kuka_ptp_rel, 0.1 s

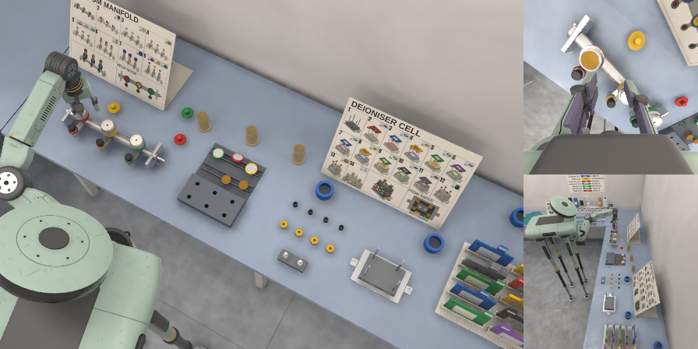R joints -76 104 79 84 77 101 137, 697 298 145, 1 0 -100, 53 -85 0, 44. Torso joints 602. Base. Camera -63 -516 1771, 38 12 -92, 25 -97 -2

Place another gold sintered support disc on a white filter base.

PTP_REL {A1 0.13, A2 0.24, A3 -0.89, A4 3.30, A5 -0.90, A6 -0.11, A7 -1.65}
